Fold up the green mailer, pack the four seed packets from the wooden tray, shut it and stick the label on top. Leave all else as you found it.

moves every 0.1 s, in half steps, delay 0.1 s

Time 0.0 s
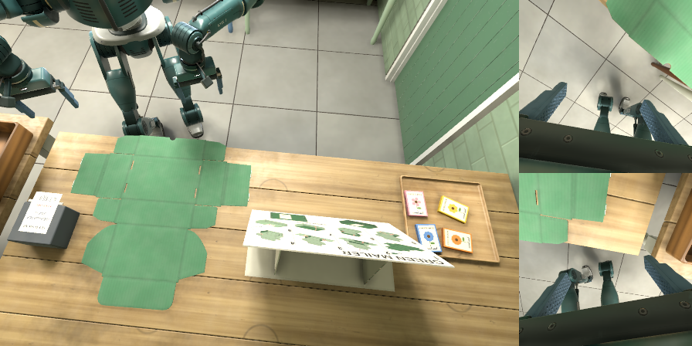C567 R353666371500600500405500469110e283623395 L456679395500600500405500470110e494634459

hold
R500494500 L500494500
R500482500e500482500 L500482500e500482500
R500466500e500464500 L500466500e500464500
R500454500e500456500 L500454500e500456500
R500448500e501456501 L500448500e500456500
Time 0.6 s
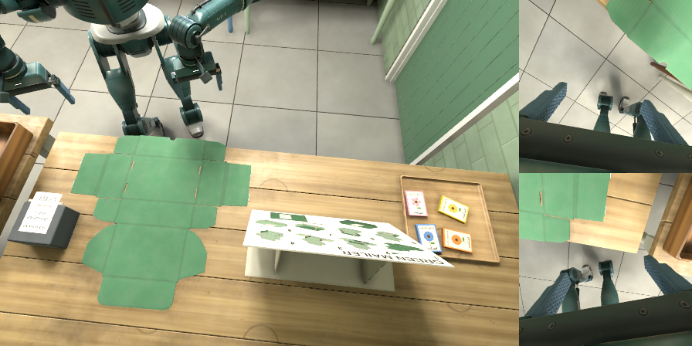C567 R353658371501600500405501469110e283616395 L456670395500600499405500470110e494627459

R500456500e500460500 L500456500e500460500
R500462500e500462500 L500462500e500462500
R500466500e500462500 L500464500e500462500
R500472500e499466499 L500472500e500466500
R500486500e499478499 L500488500e501478501
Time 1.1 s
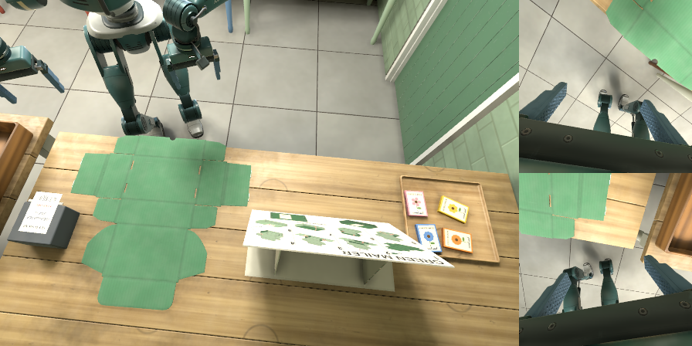C567 R353648371500600500405500469110e283606395 L456660395500600499405500470110e494617459

hold
hold
hold
hold
L500498500
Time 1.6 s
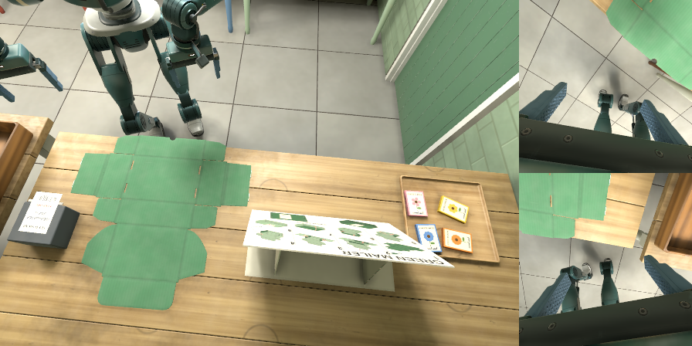C567 R353648371500600500405500469110e283605395 L456660395500600500405500470110e494616459

B501502498
B503506495
B505511490
B507515486
B509519483
B511523479
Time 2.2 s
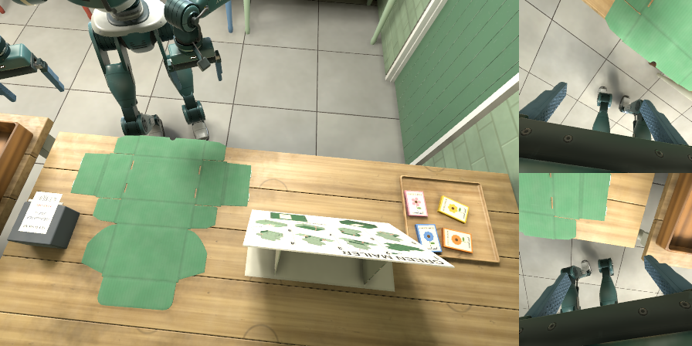C567 R355648370501600500404501473110e287605397 L459660390500600499404500474110e500616452

B513527476
B514530473
B515532471
B516533469
B517535468
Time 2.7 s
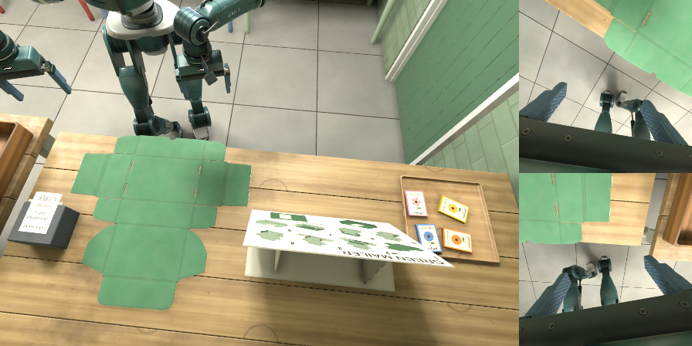C567 R361648370501600500402501483110e295605404 L465660380500600500401500483110e513616436

B518536468
B518536467
B517535467
B517534468
B516533470
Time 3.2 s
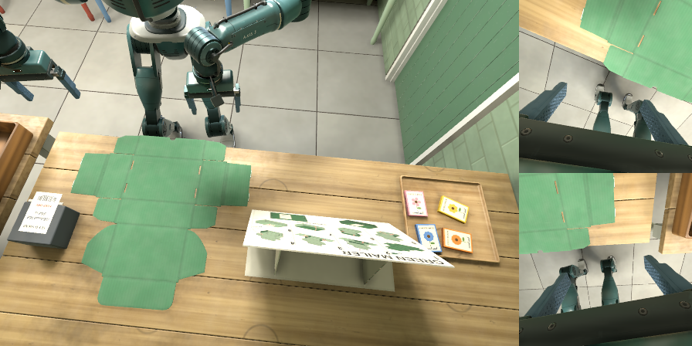C567 R367648368501600500400501495110e307605410 L472660364500600500400500495110e527616414

B515531472
B514529474
B512526477
B510522480
B508518483
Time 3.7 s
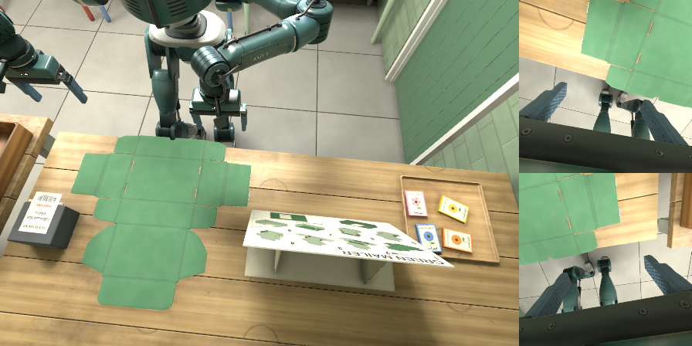C567 R372648366500600500400500505110e316605413 L477660351500600500400500506110e536616396

B507514487
B505509492
B502505496
hold
hold
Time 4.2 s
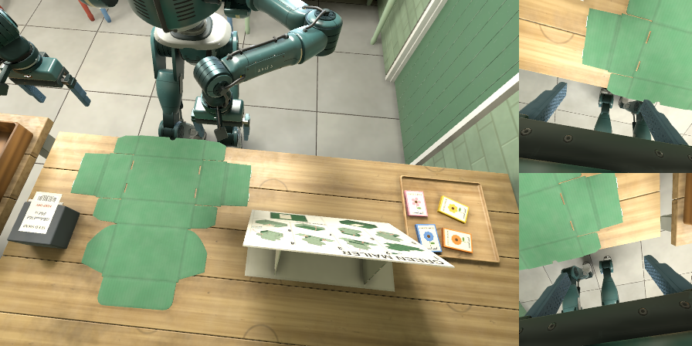C567 R374648365500600500400500509110e319605414 L478660347500600500400500509110e538616391

hold
hold
hold
R524516479497478497484 L474522517494500506484
R546534458496458496467 L450542532490498510467
R553540451497452494500 L444550538487496510500
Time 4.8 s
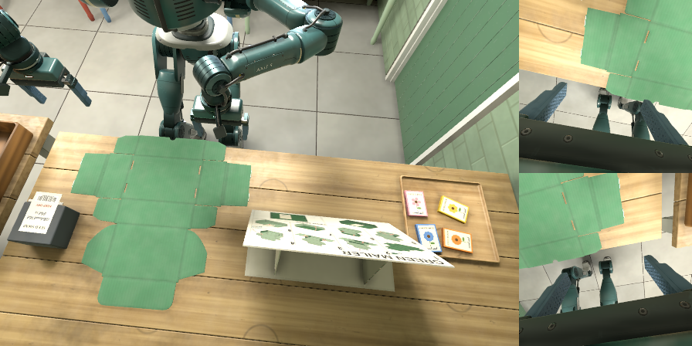C567 R377650362502600499400502497103e322606410 L474664350497600497400497509104e538618391

R553538451497450494462 L443550539487498510461
R553538451494450494500 L440550539489498511500
R553540451494452494463 L442548538487498513462
R554540452494452494500e546518464 L443548536487498513500
R554538452496450493465 L444548538489498511464
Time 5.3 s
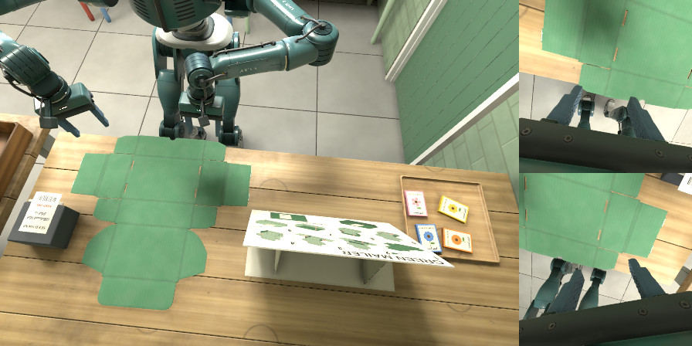C567 R392661348508600498412506452058e334612398 L458677360487598484401488507059e537625389

R554538452496450493500 L443548539489498511500e476522484
R553538451494452494466 L442548538487498513465
R553538451494452494500 L443548539486498511500
R553536454494452494473 L446548539487498510472
R546532461494458494500 L450540532490498510500
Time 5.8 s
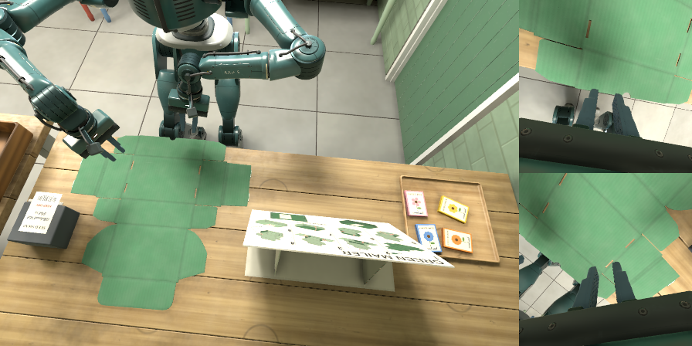C567 R407672334515599500444508417013e350620389 L442691371477593472403479507014e528634385

R536526468496466496500 L460532525491498508500
R519514482497482497500 L479518515
R506504494499494499500
hold
hold
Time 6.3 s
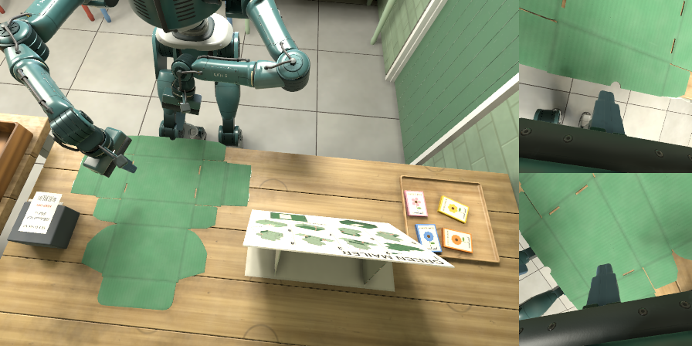C567 R413677328517598501463507407000e357623387 L435697376474591468404474507000e524639383

hold
hold
R527538496496486493500e510516499
R554578492490472484500 L500500500
R564594491490468482500
R558588491490468482500
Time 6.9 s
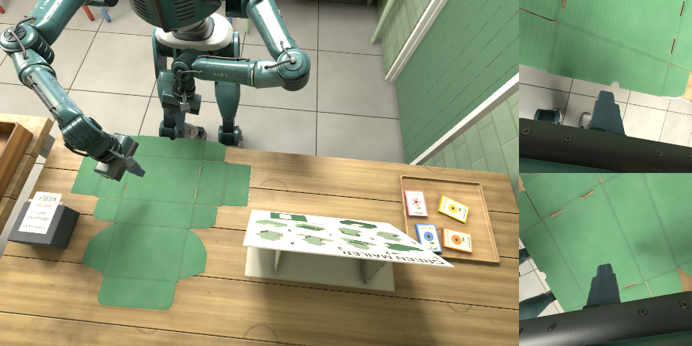C567 R420687327525597499476505403000e362631386 L435696376474591468404474507000e524639383

R547574493492474486500
R530558496494484491500
R516542499497492494500
R506530500
R500518500
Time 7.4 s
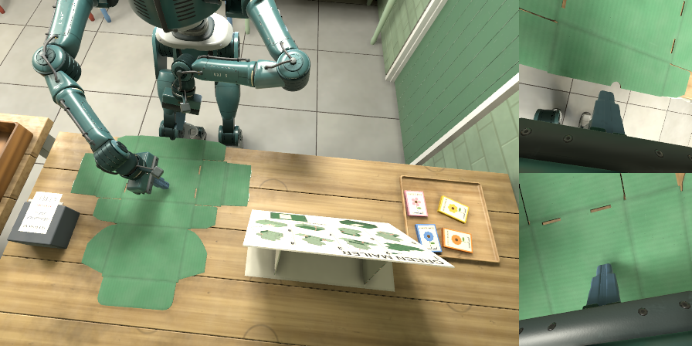C567 R429704326534594499494502400000e368642387 L435696376474591468404474507000e524639383

R500512500
R500512500
hold
hold
R501512516503498500500 L501498510
R501512533506498500500e479498501 L503494523
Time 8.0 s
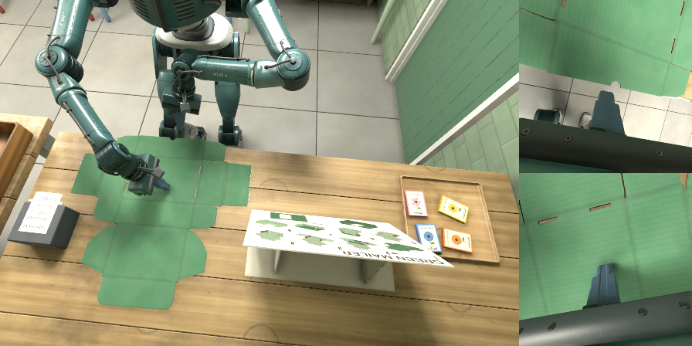C567 R429705326535594499494501400000e367642387 L435696376474591468404474507000e524639383

R502512545508498500500 L504492527
R502510545508498500500 L504492527500502500500
R502510542510498502500 L501494524
R502510537507498501500 L503494520
R501510524506498500500 L501496513
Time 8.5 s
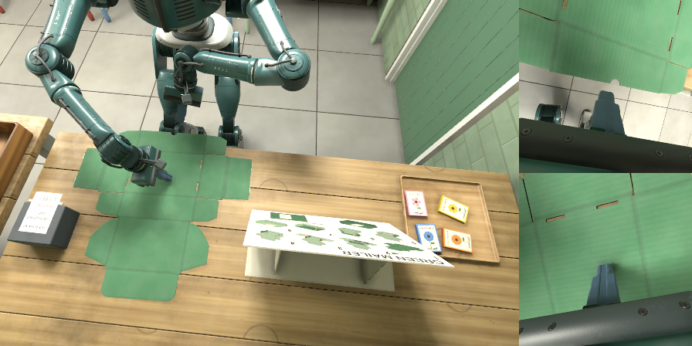C567 R430705335535594504495506400000e361641388 L436694383473591468404474508000e524639383

hold
hold
hold
R500488506 L496500510500502500500
R500470506 L493500518
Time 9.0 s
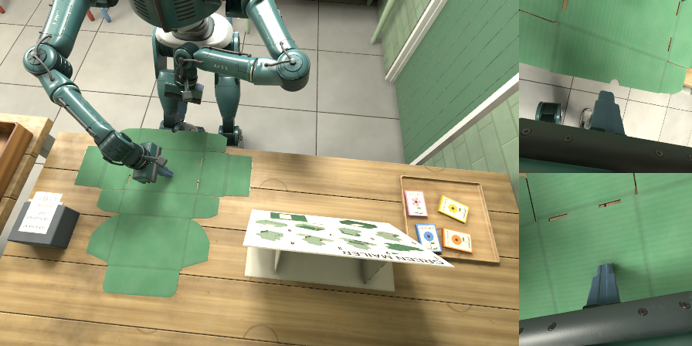C567 R430705337535594506496508400000e361641388 L436694384473591468404474508000e523639383

R500472500 L494500514500502500500
hold
hold
hold
hold
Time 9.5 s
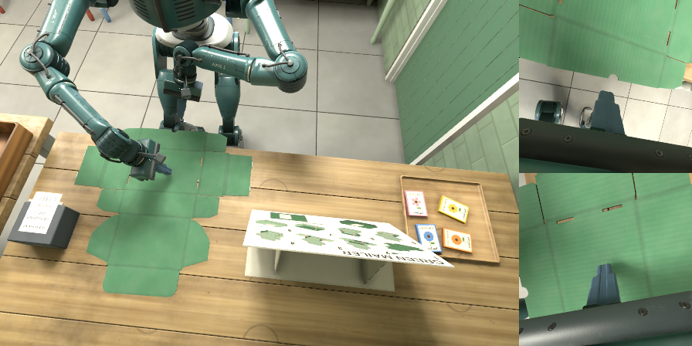C567 R430701337535594506496508400000e360640388 L435694387473591468404474509000e522640383

B506499504
B515498509
B517498510
R499502499 B510499506
hold
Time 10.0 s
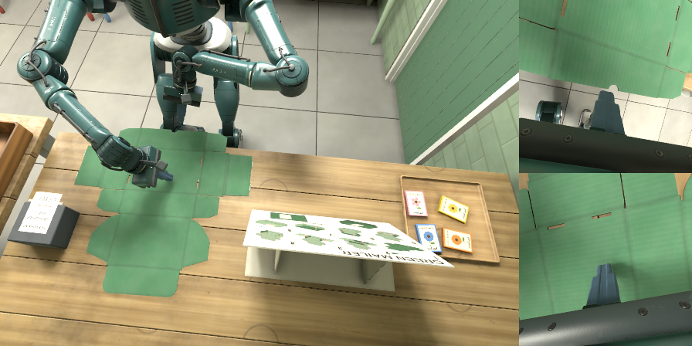C567 R432701331535594507499508400000e361640380 L436694381473591468404474507000e523640379

hold
hold
hold
hold
R493508507500502500500 L493544507489496506500
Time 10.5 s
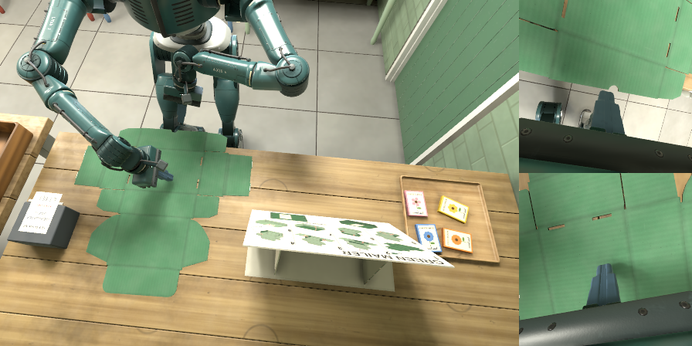C567 R432701332535594507498508400000e361640381 L436695381473590466404474507000e523640380

R486520511 L487586513479494513500
R489526508500502500500 L487588513480494514500
R497524503 L489568503483494511500e494556520
R500516500 L493538487490496507500
R500510500 L497506475
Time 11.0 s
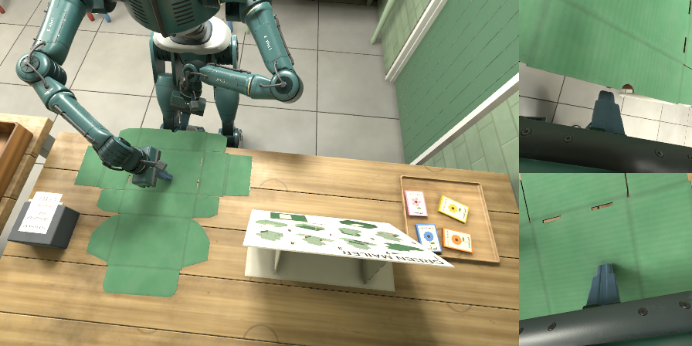C567 R430705334535594506497508400000e358642382 L433712382467582453406466507000e521656384

L500478477
L499460487
L499452487e499468487
L497452480497500500500
R501514501 L497454472
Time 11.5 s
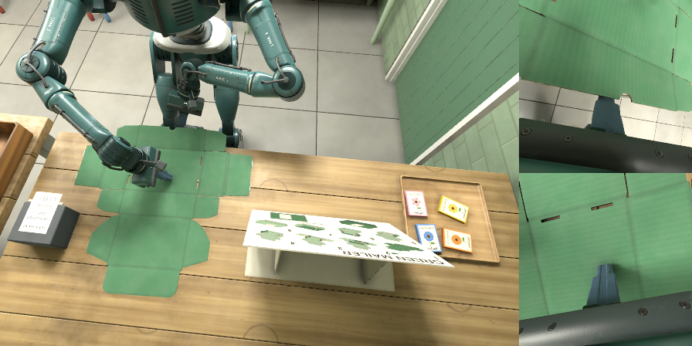C567 R430704333535594506497507400000e358642382 L433702378467582453406466507000e522649382

L498456463
L499462456
L498468455
L498474449e506470494
L496482448e506472494
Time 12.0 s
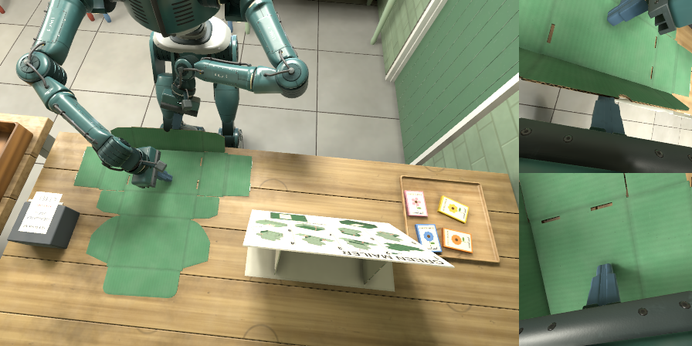C567 R430705333535594506497507400000e358642382 L432694368467581453406466507000e524641380

L498490446
L499498445
L499508445
L498516449
L499520459
